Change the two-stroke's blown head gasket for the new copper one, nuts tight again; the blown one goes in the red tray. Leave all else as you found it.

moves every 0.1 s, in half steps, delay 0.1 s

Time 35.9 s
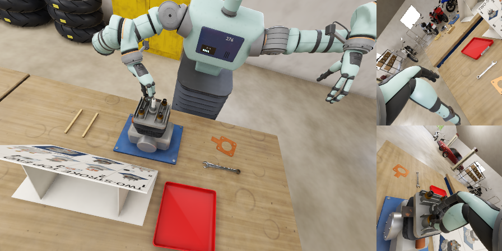C553 R489612357507600494572491431007t513527605i520547605m506547605e435612425 L628569351500600500515500599081t513510603i518411604m503410605e686553417

R501496502503392507500t500509497e504444444
R503496501502392510500t500510497i499496498m500496498
R502496499500390509500t500509497
R503496501497392508500
R503496501496392506500i498494498
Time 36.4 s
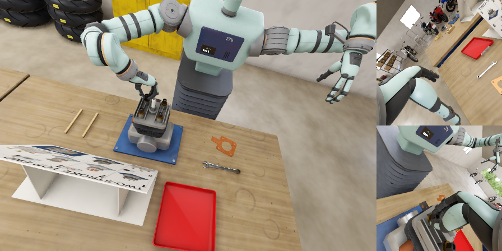C553 R489612357503600501596497529006t514529604i520548605m505546604e437596410 L628569351500600500515500599081t513510603i518411604m503410605e686553417

R501496502496390506500
R501496502495390504500
R503496501495392504500
R501496502495392504500e550398465
R499496503493390503500t497508498m500497499
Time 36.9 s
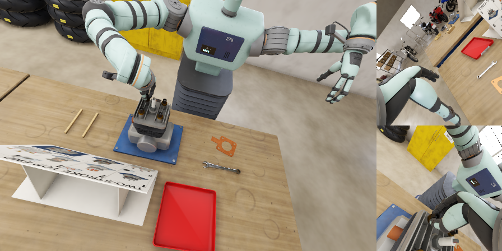C553 R489612357501600498523501597006t514529604i520548605m505546604e446572396 L628569351500600500515500599081t513510603i518411604m503410605e686553417

R501496502493390503500
R498496501495390502500
R498496501498388501500
R500496500499388503500
R500496500500390504500t499509497i499492497m500495498
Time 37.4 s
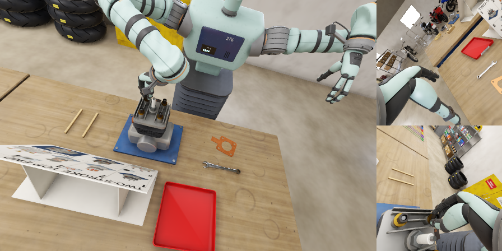C553 R489611357504600497427505568006t512529604i520548605m505547605e456551393 L628569351500600500515500599081t513510603i518411604m503410605e686553417

R500496500501390506500
R502496499501388506500
R500496500500390504500t502510497i498495499e467488539
R500496500499392503500
R500496500498392501500
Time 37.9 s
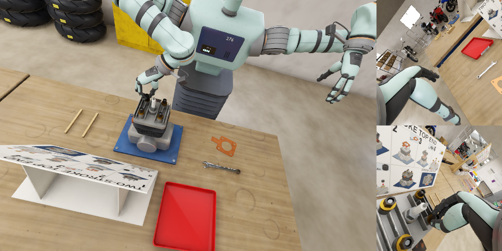C553 R489611357500600501405500469005t511529604i520547605m505547605e453543400 L628569351500600500515500599081t513510603i518411604m503410605e686553417

R501496502498390501500
R501498502496390502500
R501498502496392500500
R501498502494392501500
R501496502491414500500
